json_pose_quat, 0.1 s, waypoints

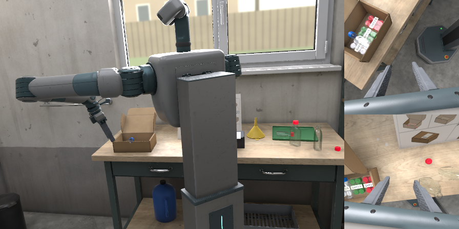R 543 -143 180, 1 1 -100, -80 -60 -1, 68. L 484 266 161, 1 -35 -94, -100 -3 0, 60. Base. Camera -1075 592 690, 88 -40 -26, -43 -90 -8
{"right": {"position": [0.543, -0.143, 0.180], "rotation": [0.005, -0.893, 0.450, -0.002], "gripper": 0.068}, "left": {"position": [0.484, 0.266, 0.161], "rotation": [0.122, 0.708, -0.684, 0.126], "gripper": 0.060}, "base": [0.000, 0.000, 0.000]}

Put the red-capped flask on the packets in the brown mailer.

{"right": {"position": [0.531, -0.214, 0.190], "rotation": [0.001, -0.854, 0.521, 0.002]}, "left": {"position": [0.485, 0.266, 0.161]}, "base": [0.000, -0.001, 0.001]}
